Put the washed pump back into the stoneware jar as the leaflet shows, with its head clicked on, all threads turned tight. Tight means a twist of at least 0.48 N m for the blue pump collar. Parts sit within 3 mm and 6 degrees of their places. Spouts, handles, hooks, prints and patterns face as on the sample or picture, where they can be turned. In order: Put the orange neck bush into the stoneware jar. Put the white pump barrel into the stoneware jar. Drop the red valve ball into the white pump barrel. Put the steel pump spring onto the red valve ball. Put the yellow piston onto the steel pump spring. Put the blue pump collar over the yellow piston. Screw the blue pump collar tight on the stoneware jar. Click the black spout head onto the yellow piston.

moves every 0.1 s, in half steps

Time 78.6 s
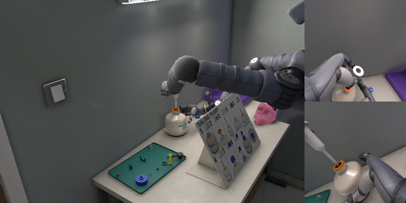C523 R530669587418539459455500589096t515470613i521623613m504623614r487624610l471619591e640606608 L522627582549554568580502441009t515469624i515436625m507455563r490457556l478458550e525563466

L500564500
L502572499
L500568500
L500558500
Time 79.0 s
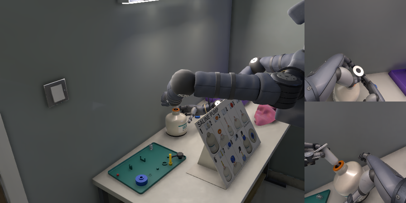C523 R530669587418539459455500589096t515470613i521623613m504623614r487624610l471619591e640606608 L522641583549554568580502440009t515469624i515436625m507455563r490457556l478458550e523575467

L502548499
L500538500
L500532500
L500528500
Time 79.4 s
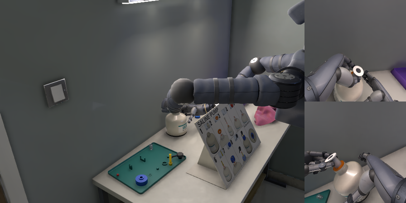C523 R530669587418539459455500589096t515470613i521623613m504623614r487624610l471619591e640606608 L522650582549555568580502440009t515469624i515436625m507455563r490457556l478458550e523584468

L502520499
L500512500
L500506500
hold
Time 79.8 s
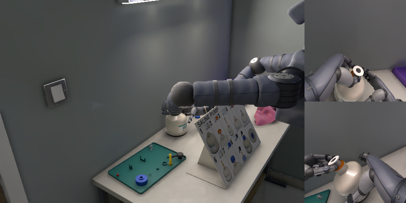C523 R530669587418539459455500589096t515470613i521623613m504623614r487624610l471619591e640606608 L522652582549554568580503441009t516469624i515436625m507455563r490457556l478458550e523587468

Lt501490497i502509497
Lt500494499i501506499l500500501
Lt500495499i500504499m500500501
L500500500t500498500i500502500m500500501
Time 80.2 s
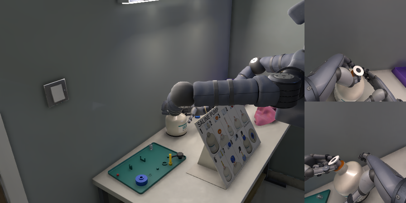C523 R530669587418539459455500589096t515470613i521623613m504623614r487624610l471619591e640606608 L522652582549554568580502441009t516469624i515435626m507455563r490457556l478458551e523587468

Lt500501500i500500499m500500499l500500499
Lt500502500i500499500m500500499
Lt500503500i500497500
Lt500504500i500496500
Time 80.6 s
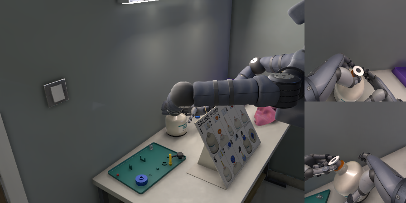C523 R530669587418539459455500589096t515470613i521623613m504623614r487624610l471619591e640606608 L522652582549554568580502441013t516472625i515433626m507455562r490457556l478458550e523587468

Lt499512500i500490500m500501505r500502504l500500501
Lt499510500i500492500m499500507r500501504l501501504
Lm499499507r500502507l501503507
Lm500500506l501502504
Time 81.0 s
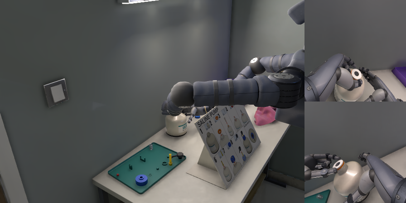C523 R530669587418539459455500589096t515470613i521623613m504623614r487624610l471619591e640606608 L522653582549554568580502441027t515482625i515424626m506455569r490459562l478460555e523587468

Lm500501505r500500504l501502503
Lm500501504r500500502l501501503
Lr500500502
hold
Lr500500502l500499501
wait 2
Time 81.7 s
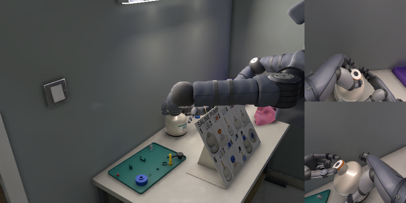C523 R530669587418539459455500589096t515470613i521623613m504623614r487624610l471619591e640606608 L522652582549554568580502441028t515483625i515424626m506457574r490459566l479461559e523587468

L499486498495500504500
L494474492490502507500t500495500i500505500
L477472470486502511500t500491500i500509500
L458484444482502513500t500494499i500505499r500500499
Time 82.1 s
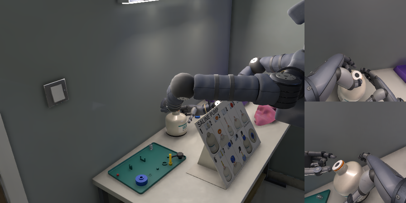C523 R530669588418539459455500589096t515470613i521623613m504623614r487624610l471619591e640606608 L520649579547561564580502440022t515479625i515428626m506457574r490459566l479461559e523577468

L443498428484502515500t500498500i500503500
L438512419483502513500t500496500i500505500
L435520419483502513500t500497500i500504500
L438522422483504513500t500496500i500504500
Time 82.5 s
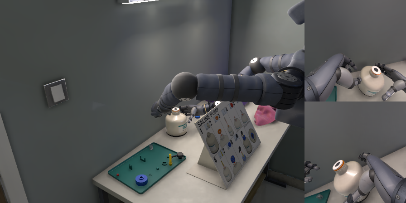C523 R530669587418539459455500589096t515470613i521623613m504623614r487624610l471619591e640606608 L506651562540573555579503438014t515474625i515433626m506457574r490459566l479461559e523575455

L441522422482504513500t500495499i500506499
L438520422484502515500t500498500i500501500e507514450
L438522422484502515500t500495499i500505499e507510460
L438522422483502513500t500501500i500498500
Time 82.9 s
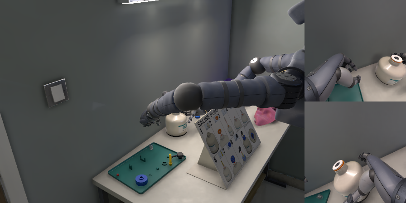C523 R530669587418539459455500589096t515470613i521623613m504623614r487624610l471619591e640607608 L493656544533584544577503436008t515470624i515437625m506457574r490459566l479461559e524580444

L438522422483502513500
L438522422481502515500
L441522422481502515500
L439522423484502515500
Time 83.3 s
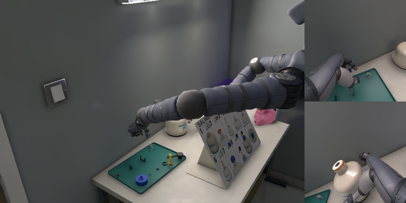C523 R530669587418539459455500589096t515470613i521623613m504623614r487624610l471619591e640606608 L479661526524592531576502435010t515471624i516435625m506456574r490459566l479461559e526583437

L438524422484502515500e503510485
L438524422483502513500e504506492
L439522423483502513500e502510496
L441524422483502513500
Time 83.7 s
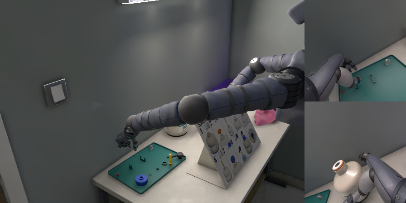C523 R530669587418539459455500589096t515470613i521623613m504623614r487624610l471619591e640606608 L465667509515597519574501433010t515471624i516435625m506456574r490459566l479461559e527586434

L441528422483502513500
L443532428485502514500
L455538444485502514500
L470542460484502512500
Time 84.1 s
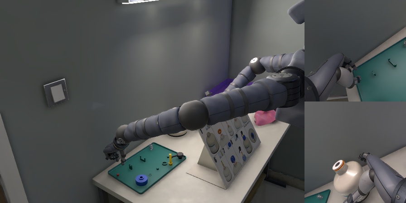C523 R530669587418539459455500589096t515470613i521623613m504623614r487624610l471619591e640606608 L453674493506600507573500432010t515471624i516435625m506456574r490459566l479461559e527591435

L484534482487502510500
L494524495492500506500
L499512498
L502504499500500503500
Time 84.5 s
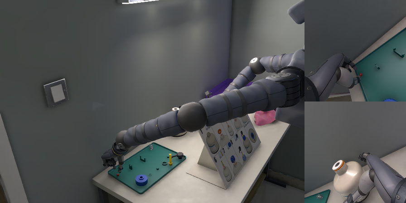C523 R530669587418539459455500589096t515470613i521623613m504623614r487624610l471619591e640606608 L450680490501600500573499431010t515471624i516435625m506456574r490459566l479461559e526593437

hold
hold
hold
L501508502
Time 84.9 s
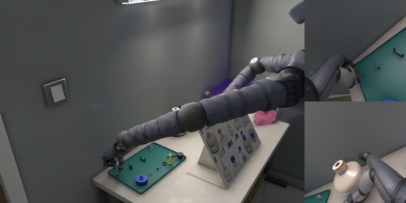C523 R530669587418539459455500589096t515470613i521623613m504623614r487624610l471619591e640606608 L450680490500600500572500431010t515471624i516435625m506456574r490459566l479461559e526593437

L500516500
L500522500
L500526500
L500520500
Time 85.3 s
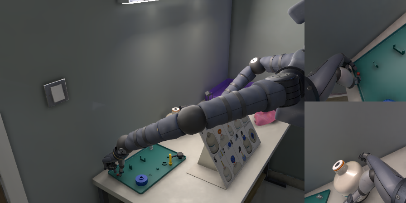C523 R530669587418539459455500589096t515470613i521623613m504623614r487624610l471619591e640606608 L450685490500600500572500431010t515471624i516435625m506456574r490459566l479461559e526597439

L502512499e496502508
L502506499e496494508
Le498496504
hold
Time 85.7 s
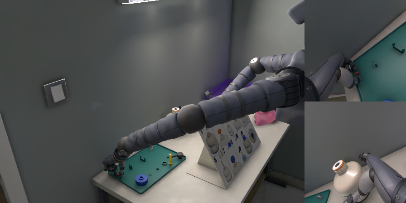C523 R530669587418539459455500589096t515470613i521623613m504623614r487624610l471619591e640606608 L450686490500600500572500431010t515471624i516435625m506456574r490459566l479461559e526596440

Lt500497500i500502500
Lt500493499i500506499m500500497r500500498l500500498
Lr500500497
Lt500495499i500505499m500500497l501500497
Lt500496499i500504499m500500497r500500497
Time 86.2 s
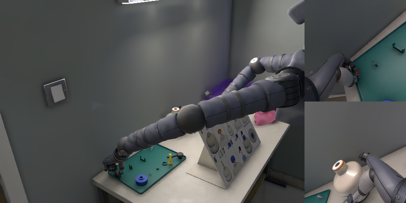C523 R530669587418539459455500589096t515470613i521623613m504623614r487624610l471619591e640606608 L450686490500600500572500431002t515465623i516440624m506456571r490459563l479461557e526596440

Lm500500497r500500497l501499498
Lm500500497l500500498
Lt500497499i500503499m500500497r500500497l500500498
Lm500500497l500500498
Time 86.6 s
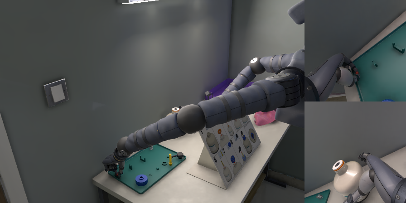C523 R530669587418539459455500589096t515470613i521623613m504623614r487624610l471619591e640606608 L450686490500600500572500431000t515464623i516441624m506456568r490459560l479460554e526596440

Lm500500497r500499498l500499498
Lm500499498
L500498500l500499499
L500494500r499499499
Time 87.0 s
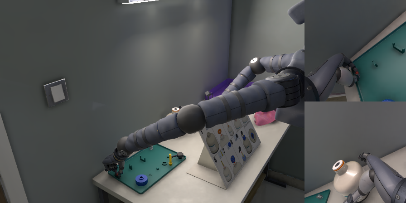C523 R530669587418539459455500589096t515470613i521623613m504623614r487624610l471619591e640606608 L450686490500600500572500431001t515464623i516441624m506455565r490459558l479459552e526596440

L500490500
L501484502
L501482502
L500488500499500498500
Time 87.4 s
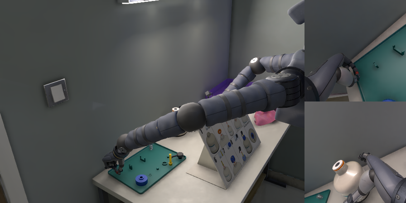C523 R530669587418539459455500589096t515470613i521623613m504623614r487624610l471619591e640606608 L450683490500600500572500431001t515464623i516441624m506455565r490458558l478459552e526594439

hold
hold
hold
L503486500
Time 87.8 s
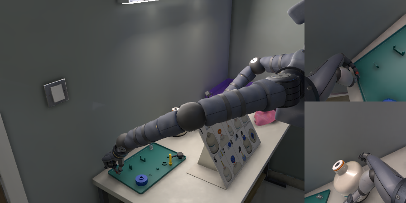C523 R530669587418539459455500589096t515470613i521623613m504623614r487624610l471619591e640606608 L450683490501600500572499431001t515464623i516441624m506455565r490458558l478459552e526594439

L508470507t501497499
L519452525500498500500e501464484
L535444546e504462479
L551448564500498500500e505470481
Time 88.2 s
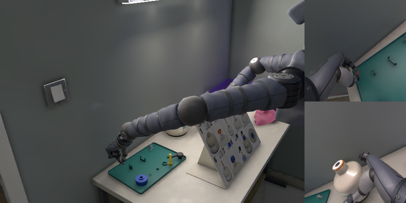C523 R530670587418539459455500589096t515470613i521623613m504623614r487624610l471619591e640607608 L456672497501600500573499432001t516464623i516441624m506455565r490458558l478459552e526587436

L560458575e504478495
L562464581500498500500e498484501
L563468583500496500500e496490511
L563470583e493490523
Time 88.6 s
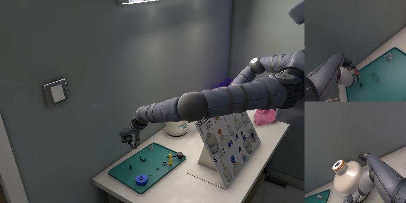C523 R530669587418539459455500589096t515470613i521623613m504623614r487624610l471619591e640606608 L470665515500600500574500433001t516464623i516441624m506455565r490458558l478459552e526584436

L563470583500498500500e492486529
L565470582e491488534
L566470583500498500500e490488543
L565472582e491488547
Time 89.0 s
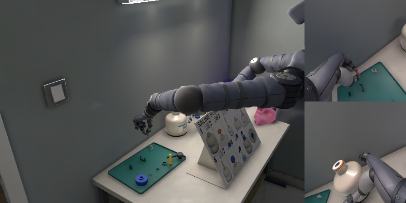C523 R530669587418539459455500589096t515470613i521623613m504623614r487624610l471619591e640606608 L484658533500600500575500434001t516464623i516441624m506455565r490458558l478459552e524581443

L563472583500498500500e491488554
L563470583e493484563
L565470582500498497500
L565470582
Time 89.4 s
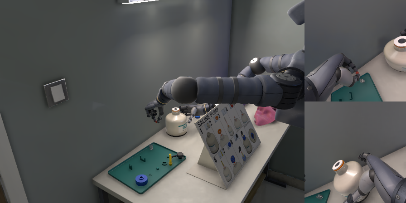C523 R530669587418539459455500589096t515470613i521623613m504623614r487624610l471619591e640607608 L498652551501600500576499435001t516464623i516441624m506455565r490458558l478459552e523578456

L565470582500498500500t500497500
L565472582e505484576
L565472582500498500500e510482583
L565472582t500496499e515486582
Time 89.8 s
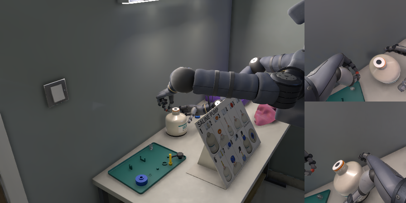C523 R530669587418539459455500589096t515470613i521623613m504623614r487624610l471619591e640606608 L512645569501600500577499436001t516464624i516441624m506455565r490458558l478459552e524575473

L563476580500498500500e519490581
L553488570i500504500e520498573
L542504556500498500500e520502563
L527516532
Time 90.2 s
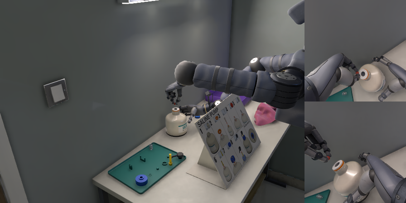C523 R530669587418539459455500589096t515470613i521623613m504623614r487624610l471619591e640606608 L523644583500600499578499437000t515464624i516442625m506455565r490458558l478459552e528574489

L511518512t500495499i501506498
L501512502
hold
Lt501494498
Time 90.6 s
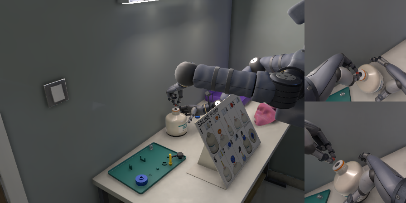C523 R530669587418539459455500589096t515470613i521623613m504623614r487624610l471619591e640606608 L523646584500600499578499438000t515464624i516442625m506455565r490458558l478459552e529575492

hold
hold
hold
L499504498
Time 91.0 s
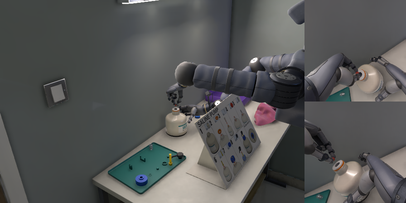C523 R530669587418539459455500589096t515470613i521623613m504623614r487624610l471619591e640606608 L523646584500600500578499438000t515464624i516442625m506455565r490458558l478459552e529575491

L499510498
L499514498
L499516498
L500514500
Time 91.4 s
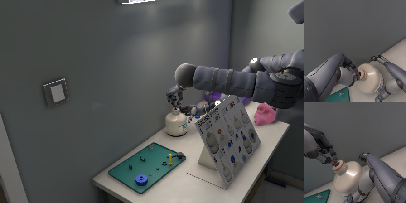C523 R530669587418539459455500589096t515470613i521623613m504623614r487624610l471619591e640606608 L523649583501600499578499437000t515464624i516442625m506455565r490458558l478459552e529577492

L500508500
L500504500
hold
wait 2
Lt500497499i500503499
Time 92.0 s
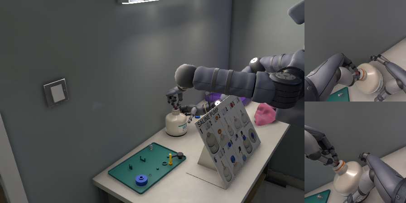C523 R530669587418539459455500589096t515470613i521623613m504623614r487624610l471619591e640606608 L523650584500600500578499438000t515464624i516442625m506455565r490458558l478459552e529578492

Lt501500500i500501500
Lt500502500i500498500
Lt500503500i500497500
Lt500503500i500496500
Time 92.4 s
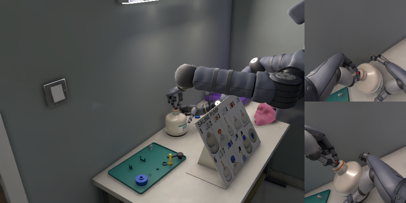C523 R530669587418539459455500589096t515470613i521623613m504623614r487624610l471619591e640606608 L523650584500600500578499438004t515466624i516440625m506455565r490458558l478459552e529578492

Lt500503500m500500501r500500501l500500501
Lt500503500i499497500m500499503r500502503l501502503
Lt499503500m500501507r501503504l501503503
Lr501503504l501502503
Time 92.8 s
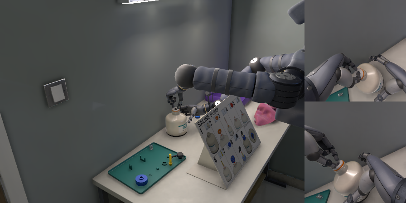C523 R530669587418539459455500589096t515470613i521623613m504623614r487624610l471619591e640606608 L523650584500600500578499438009t515470624i515436625m507456569r490460561l479461555e529578492

Li500499500m500500503r500500502
Lt500501501m500500502r500500502l500500502
Lm500500502r500500502
Lr500500502l500500502
L502494499500496500500t501504500i500496500m500500502
L500486497500490500500t500504500r500499501
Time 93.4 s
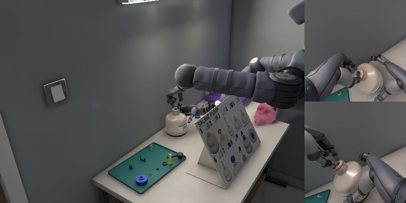C523 R530669587418539459455500589096t515470613i521623613m504623614r487624610l471619591e640606608 L523650583500600500579499439011t515472625i515434625m507456573r490461564l479462558e529577492

L493480490500482500500r500499501l500499501
L481482479500474500500r500499501
L468496461500468500500
L455514444500468500500e489500468
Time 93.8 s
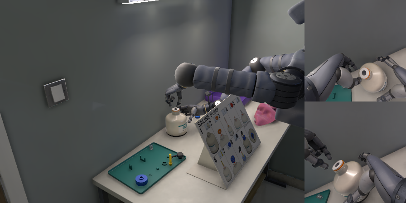C523 R530669587418539459455500589096t515470613i521623613m504623614r487624610l471619591e640606608 L519647579500600500589500454016t515475625i515431625m507456574r490460566l478461559e528576490

L443530432500468500500e487506463
L442538431500468500500e487516463
L443542432500466500500e488522464
L443542432498466501500e491518472
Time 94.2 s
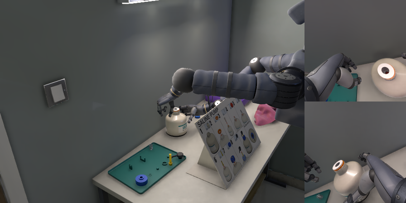C523 R530669587418539459455500589096t515470613i521623613m504623614r487624610l471619591e640606608 L507655564501600500597500477016t515475625i515431625m507456574r490460566l478461559e525579482

L443542432498466501500e493516470
L443542432500466500500
L445544434500468500500
L449548436500468500500
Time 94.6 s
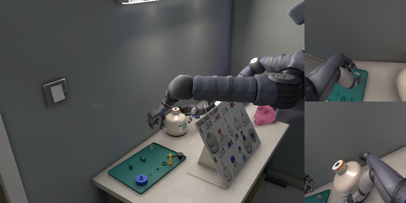C523 R530669587418539459455500589096t515470613i521623613m504623614r487624610l471619591e640607608 L494664549501600500600499503016t515475625i515431625m507456574r490460566l478461559e524584475

L457550447500468500500
L471550465498470501500e503524510
L483542481498476501500
L494528492501484502500
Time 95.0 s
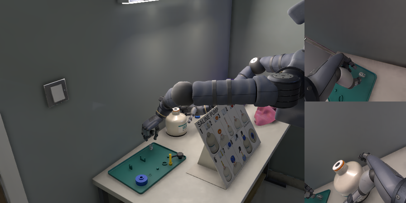C523 R530669587418539459455500589096t515470613i521623613m504623614r487624610l471619591e640606608 L487675540500600500597500524016t515475625i515431625m507456574r490460566l478461559e524589476

L500516497501490502500
hold
hold
hold
hold
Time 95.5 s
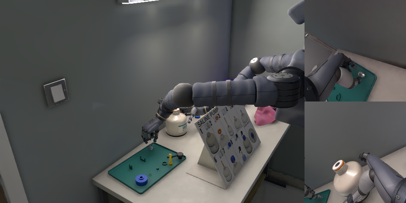C523 R530669587418539459455500589096t515470613i521623613m504623614r487624610l471619591e640606608 L487677540500600500596500529016t515475625i515431625m507456574r490460566l478461559e524591477

hold
L500506500
L500514500499500498500
L497522500
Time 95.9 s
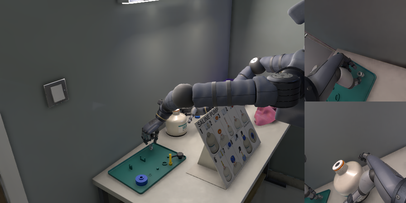C523 R530669587418539459455500589096t515470613i521623613m504623614r487624610l471619591e640606608 L487679540500600500596500529016t515475625i515431625m507456574r490460566l478461559e524592477

L497526500
L500522500
L500512500
hold
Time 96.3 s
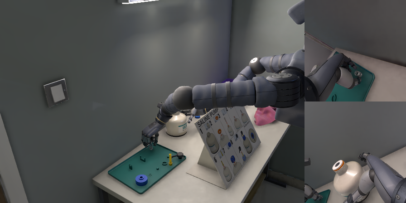C523 R530669587418539459455500589096t515470613i521623613m504623614r487624610l471619591e640606608 L487683540500600500596500529016t515475625i515431625m507456574r490460566l478461559e525595478

L502502499
Lt500495500i499503501
Lt500494500
Lt500494500i500505500
Lt500495500i501508500
